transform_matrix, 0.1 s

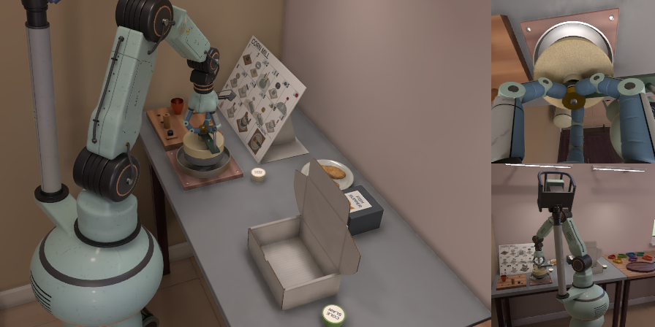R 398 158 139, -1 0 -100, -83 -56 0, 21, tips 0 -18 131, 17 1 130, -14 15 131. Base. Camera -474 -962 1082, 55 58 -60, 74 -67 3
matrix: 0.563 -0.826 -0.006 0.398 -0.826 -0.563 0.004 0.158 -0.007 0.003 -1.000 0.139; gripper: 0.021; thumb: 0.000 -0.018 0.131; index: 0.017 0.001 0.130; middle: -0.014 0.015 0.131
base: 0.000 0.000 0.000

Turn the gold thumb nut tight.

matrix: 0.545 -0.838 -0.004 0.397 -0.838 -0.545 0.002 0.159 -0.004 0.002 -1.000 0.140; gripper: 0.019; thumb: 0.000 -0.019 0.131; index: 0.017 0.002 0.130; middle: -0.014 0.016 0.131
